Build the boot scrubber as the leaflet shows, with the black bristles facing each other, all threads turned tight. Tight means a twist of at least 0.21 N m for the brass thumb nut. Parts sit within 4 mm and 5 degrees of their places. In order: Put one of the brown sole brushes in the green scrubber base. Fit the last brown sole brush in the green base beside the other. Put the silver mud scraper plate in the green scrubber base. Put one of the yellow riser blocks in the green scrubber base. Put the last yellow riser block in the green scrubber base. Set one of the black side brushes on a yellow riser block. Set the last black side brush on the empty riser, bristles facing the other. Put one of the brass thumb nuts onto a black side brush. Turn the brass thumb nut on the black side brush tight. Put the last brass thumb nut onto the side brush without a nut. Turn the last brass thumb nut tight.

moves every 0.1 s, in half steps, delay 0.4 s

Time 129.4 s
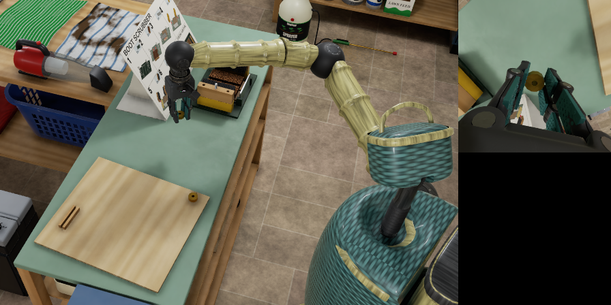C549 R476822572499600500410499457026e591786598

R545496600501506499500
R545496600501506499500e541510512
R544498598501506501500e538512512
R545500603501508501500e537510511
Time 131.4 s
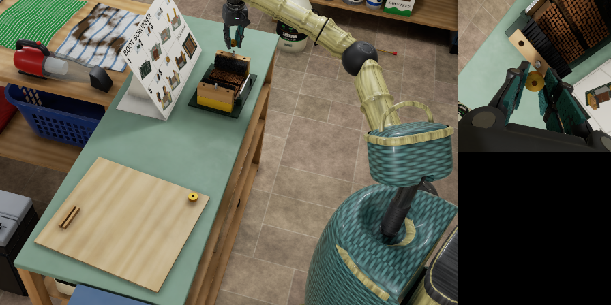C549 R518823666501600500403500476026e619790608

hold
hold
R499496496
hold
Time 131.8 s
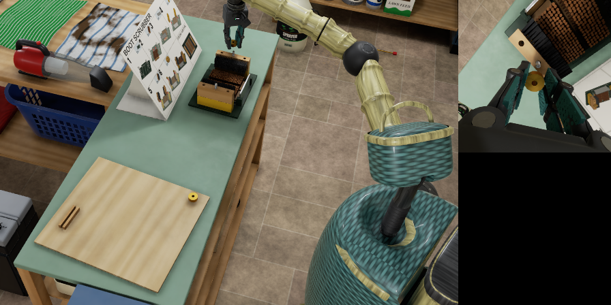C549 R518823666500600500403500476026e620791608

R500498497
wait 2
R503500486
R505502472499500499500
R505504474
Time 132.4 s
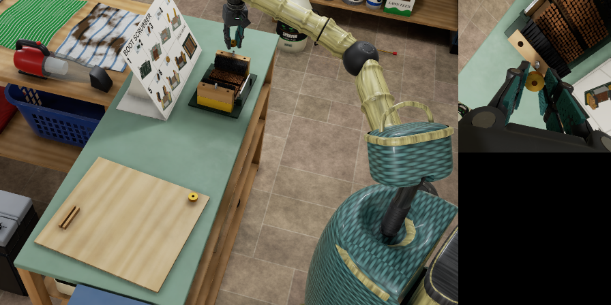C549 R518822666500600500403500476026e620790608

R501510487
R499512496
R500510497
R500506497
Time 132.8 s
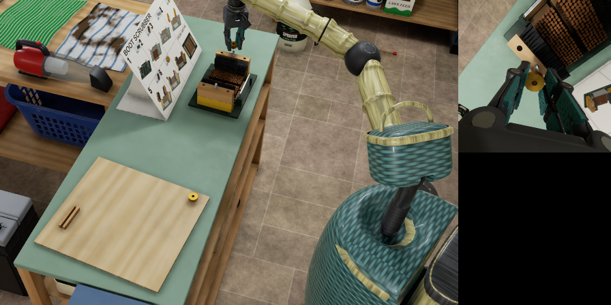C549 R519823662500600500403500476026e623791608

R500506497
R499504499
hold
hold
